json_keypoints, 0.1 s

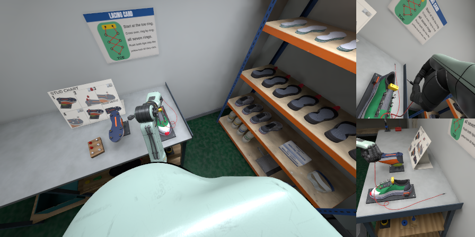R 594 -161 267, 24 -29 -92, 86 -38 35, 0, tips 22 47 129, 25 63 131, 8 54 76, -13 51 68. Base. Camera 94 -35 822, 51 -28 -81, -48 -88 0
{"arm": {"points": [564.5, -125.2, 377.5, 585.1, -156.8, 263.1, 602.3, -164.4, 270.0], "thumb": [21.5, 47.4, 129.0], "index": [25.0, 63.5, 130.5], "middle": [8.1, 54.3, 76.0], "ring": [-13.4, 51.3, 67.9]}, "base": [0.0, 0.0, 0.000]}

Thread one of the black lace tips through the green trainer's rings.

{"arm": {"points": [544.0, -175.0, 384.1, 571.9, -213.8, 273.5, 589.2, -219.7, 281.8], "thumb": [25.8, 69.2, 115.0], "index": [29.8, 43.5, 116.4], "middle": [8.1, 53.8, 76.4], "ring": [-13.3, 51.4, 67.0]}, "base": [0.1, 0.0, 0.000]}
